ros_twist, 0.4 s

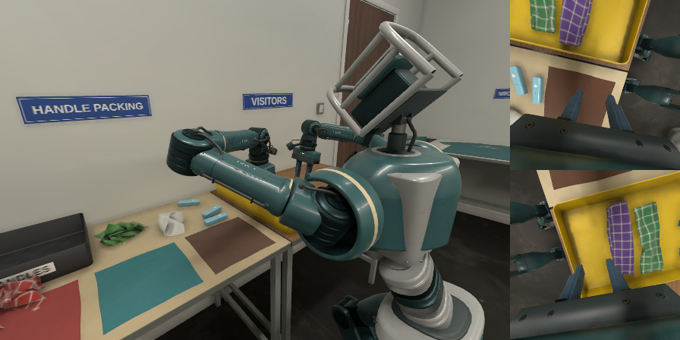R 414 -125 961, 7 12 -99, 100 -1 7, 41. L 409 99 959, 7 -12 -99, -100 0 -7, 42. Base. Camera -186 586 1287, 76 -58 -30, -62 -79 -2

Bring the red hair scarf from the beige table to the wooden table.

right_twist: {linear: {x: 0.000, y: 0.000, z: 0.000}, angular: {x: 0.00, y: 0.00, z: 0.00}}
right_gripper: {position: 0.041}
left_twist: {linear: {x: 0.000, y: 0.000, z: 0.000}, angular: {x: 0.00, y: 0.00, z: 0.00}}
left_gripper: {position: 0.042}
cmd_vel: {linear: {x: 0.000, y: 0.132}, angular: {z: 0.003}}
